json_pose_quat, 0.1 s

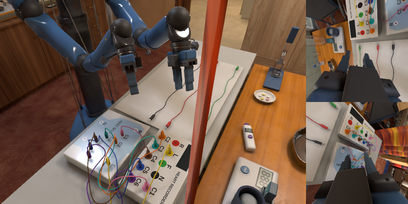R 704 6 222, 63 -15 -76, 69 -34 64, 42. L 798 155 244, 44 -13 -89, -90 -15 -42, 43. Base. Camera 1239 -229 677, -65 38 -66, 51 86 -1
{"right": {"position": [0.704, 0.006, 0.222], "rotation": [0.254, 0.782, 0.517, 0.237], "gripper": 0.042}, "left": {"position": [0.798, 0.155, 0.244], "rotation": [0.098, -0.729, 0.644, -0.212], "gripper": 0.043}, "base": [0.000, 0.000, 0.000]}

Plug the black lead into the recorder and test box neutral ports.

{"right": {"position": [0.704, 0.006, 0.223]}, "left": {"position": [0.798, 0.154, 0.244], "rotation": [0.098, -0.729, 0.644, -0.213]}, "base": [-0.012, 0.007, 0.112]}
